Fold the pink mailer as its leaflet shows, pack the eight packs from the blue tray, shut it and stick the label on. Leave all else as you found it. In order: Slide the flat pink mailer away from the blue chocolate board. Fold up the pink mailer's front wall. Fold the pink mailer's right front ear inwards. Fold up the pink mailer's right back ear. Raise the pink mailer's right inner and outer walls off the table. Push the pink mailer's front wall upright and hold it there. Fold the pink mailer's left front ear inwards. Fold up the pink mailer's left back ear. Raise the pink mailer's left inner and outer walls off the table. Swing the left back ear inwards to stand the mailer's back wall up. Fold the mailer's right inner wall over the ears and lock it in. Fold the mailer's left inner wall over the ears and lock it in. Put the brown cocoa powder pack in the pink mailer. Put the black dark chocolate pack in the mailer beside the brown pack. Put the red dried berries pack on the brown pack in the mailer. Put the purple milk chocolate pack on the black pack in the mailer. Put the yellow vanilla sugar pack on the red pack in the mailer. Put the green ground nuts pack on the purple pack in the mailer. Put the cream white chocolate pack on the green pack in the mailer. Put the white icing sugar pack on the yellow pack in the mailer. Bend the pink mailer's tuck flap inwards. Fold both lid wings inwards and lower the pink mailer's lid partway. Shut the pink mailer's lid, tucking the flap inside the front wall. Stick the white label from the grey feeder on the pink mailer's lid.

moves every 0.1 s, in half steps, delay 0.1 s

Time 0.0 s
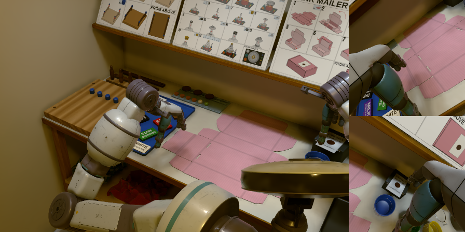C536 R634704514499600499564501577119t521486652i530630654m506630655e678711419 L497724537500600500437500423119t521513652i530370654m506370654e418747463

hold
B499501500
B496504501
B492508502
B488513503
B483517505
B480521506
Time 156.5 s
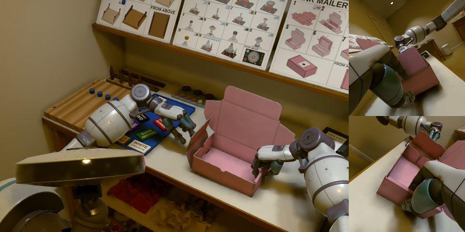C536 R580748504487599509416484553000t521549654i524575654m509557576e604706379 L515734545552579467433562542018t521469653i523416654m509446592e391747513

Rt501509497 Li499498501e495496502
hold
hold
L517494493
L532484485
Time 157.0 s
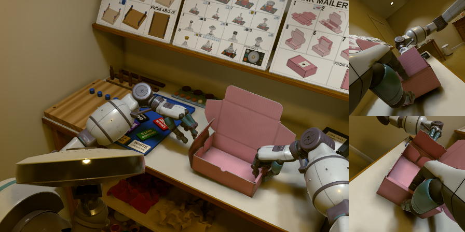C536 R580748504487599509416484553000t521549653i524575654m509557576e604707379 L516733544552579467433562542019t521469653i522415655m509446592e391746513

L539478482
L536482482i499498500
L536494482
L536512482501500503500
L530528486506500510500
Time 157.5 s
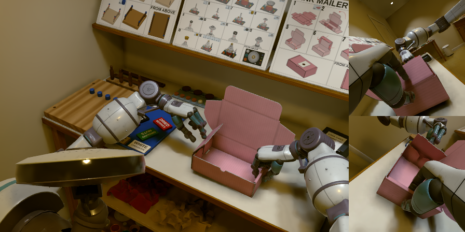C536 R580748504487599509416484553000t521549653i524575654m509557576e604707379 L524728539552579467433562542019t521469653i522415655m509446593e397746514

L523534490513500518500e504478509
L516532495516500526500
L513528497520500531500
L513526497521500533500i500499499
L513522497521498533500
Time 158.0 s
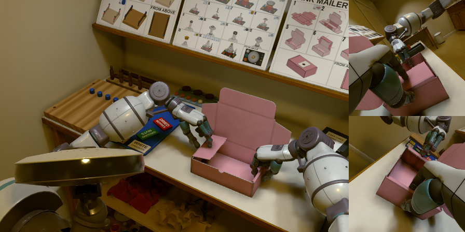C536 R579748505488599509416485552000t521549654i524575654m509558578e603706379 L529735537537590477424543548019t521469653i522414655m509446593e400739517

L513520497521498533500
L513520497520500535500
L513518497520500535500
L513518497523500534500
L511518497523500534500i500501501e539450511
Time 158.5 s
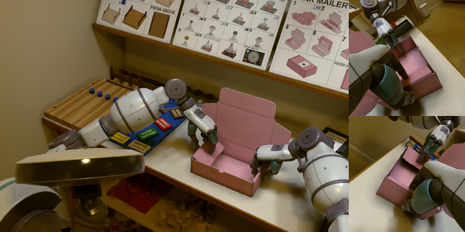C536 R579748505488599509416485552000t521549654i524575654m509558578e603706379 L530740536507600495415508553020t521470653i522413654m509446593e408727521

L510518498519500532500
L508512502512500520500t500496500i500501500
Lt500494499i500503499m500500497
Lt500500501i500501500m499500500
Lt500501500m500500501
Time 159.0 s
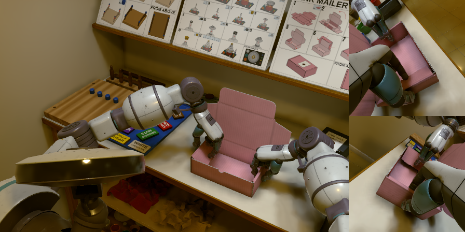C536 R579748505488599509416485552000t521549654i524575654m509558578e603706379 L530742536485599509416483552018t521468653i523414654m509446592e416719522

Lt500497500i500503500
L503506504t501494499i501505499m500500499
L500506504t501493499i501506499m500500497
L497506505t501493499i501506499m500500497
L497504505t500493499i500507499m500500497
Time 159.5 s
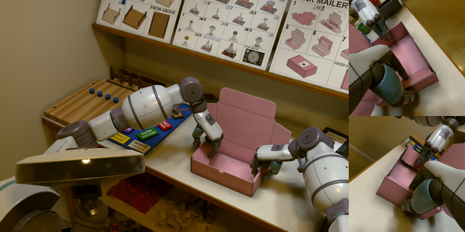C536 R579748505488599509416485552000t521549654i524575654m509558578e603706379 L530742536486599509416483552016t521467653i523416655m509446591e416719522

L499504506i501508499m500500497
L499506506t500495499
L499506506t500495499i501508498m500500498
L496506507498500499500t500498500i500506499
L496504507492500489500m500500501
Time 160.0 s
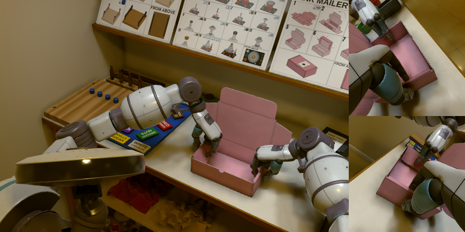C536 R579748505488599509416485552000t521549653i524575654m509558578e603706379 L529743536486599509416483552008t521460652i523419654m509446587e415719523

L495506509486500479500i501506499m500500501
L493508510483500476500t501498500i501505499
L493508510482500473500
L494506508481500472500
L494508508481500472500t500498499i501507498
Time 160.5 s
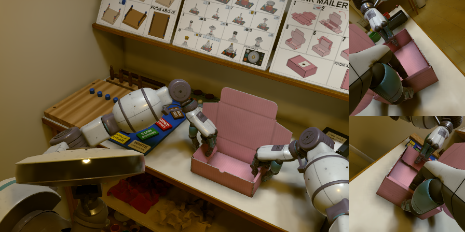C536 R579748505488599509416484552000t521549653i524575654m509557578e603706379 L528743537504600498415504553006t522458652i523418655m509446587e407727521

L495508511482500473500t500497499i501508498e466540487
L495508509484500474500t500496499i501509498e471536487
L496506507489500483500t500496499i501509498m500500499
Lt500495499i501510498
Li501511498
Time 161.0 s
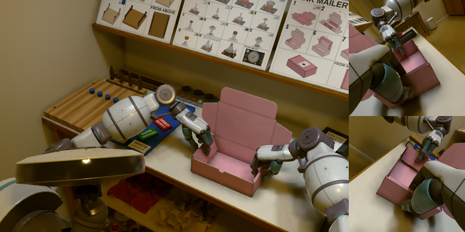C536 R579748505488599509416485552000t521549653i524575654m509557577e603706379 L528743537526595484419530551004t522457652i523419655m509446587e400737518

Lt501494498i502513497m500500499
Lt500493498i502514497m500500498
L502510505497500496500t500491498i502515496m500500497
L499516506496500495500t501491498m500500497
L499524506498500499500t501493498i502512496m500500497
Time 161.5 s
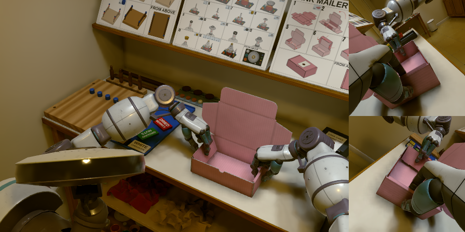C536 R579748505488599509416485552000t521549653i524575654m509558578e603706379 L528744537527595483420532550003t522456652i523421655m509446584e400738517

L503526504502500505500t501495498i502511497m500500497
L505532503504500509500t500498499i502510497m500499497
L505536503506500510500t500499500i501509498
L505540503506500510500t500499500m500499498
L505544503503500511500i501507499
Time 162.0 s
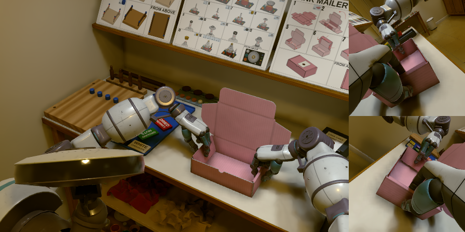C536 R579748505488599509416485552000t521549653i524575654m509558578e603706379 L527746537525596485419529551002t522455651i523421654m509444579e400737518

L505548503503500511500t500499500
L504552502503500511500m500501502
L503552504500500509500i501506499m500501503
Lm500501504
hold
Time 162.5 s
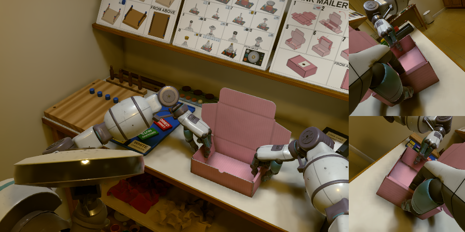C536 R579748505488599509416485552000t521549653i524575654m509558578e603706380 L528746537520598490418522552004t522457652i524422655m509443575e402735518

hold
L504538500504500518500t500492498i501511497m500502506
L507526499511500531500t501484495i503519494
L513512497515500532500t502480493i504524492m500501505
L513500497514500530500m500500504
L506498501502500510500t502479492i503520492
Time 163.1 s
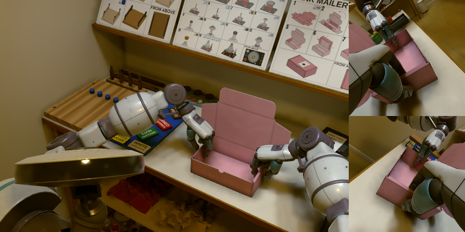C536 R579748505488599509416485552000t521549653i524575654m509558578e603706379 L528746537505600498415505553000t522454652i524427654m509445577e406729521

L501500503489500486500t502478492m500499500e479514496
L495508504483500476500
L495508506481500472500
L496506507481500472500
L496508507482500473500
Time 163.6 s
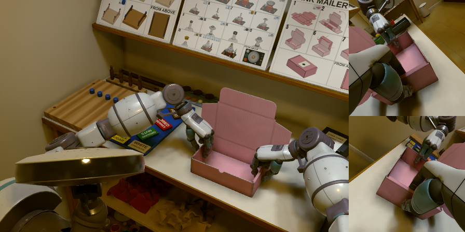C536 R579748505488599509416485552000t521549653i524575654m509558578e603706379 L528746537514599492416516553000t522454652i524428654m509443579e403732520

L499516506488500485500
L503524504
L503522504497500501500
L503522504
hold
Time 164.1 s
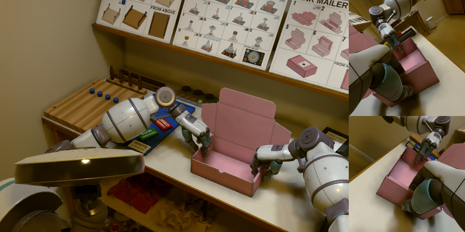C536 R579748505488599509416485552000t521549653i524575654m509558578e603706379 L527746537525596485419529551000t522454652i524428654m509442579e400738517

hold
L504528502498500504500t502483494i503515495m500502500
L505532503499500506500t501486495i502512496
L505536503501500507500t501489496i502511496
L505542503501498507500t501491497i501509497
L505546503500498509500t500492498i501508498
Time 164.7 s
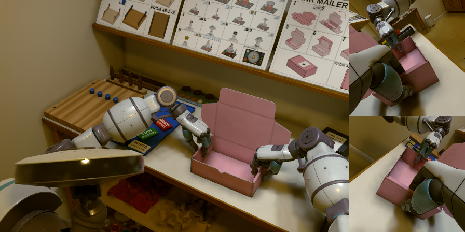C536 R579748505488599509416485552000t521549653i524575654m509558578e603706379 L527746538522597488419526552000t522454652i524428654m509442578e401736518

L504550502500500509500t500493498i501506498
Li501505498
L504548502497500505500t500494498
Li500504499
Lt500494499
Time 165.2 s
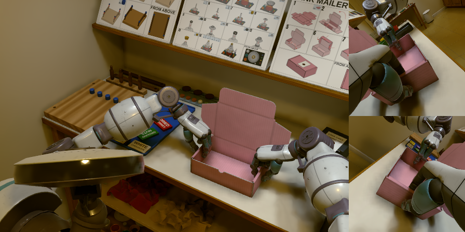C536 R579748505488599509416485552000t521549653i524575654m509558578e603706380 L527747538519598491417521552000t522454652i525429653m509442577e402735518

hold
Lt500495499i500503499
L504544502497500505500t500497499i500501499
L504544502498500508500i500500499m500502502
L505544503500500509500t500498500i500499500m500502503
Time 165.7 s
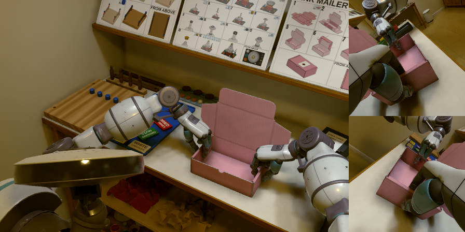C536 R579748505488599509416485552000t521549653i524575654m509558578e603706379 L527747537519598491417521552000t522455652i524429654m509442577e402735518

L506542501500500509500t500499500m500502504
L504540502500500509500i500499501m500502506
L504540502498500508500m500502507
Lm500502507
L506540501497500505500m499501508
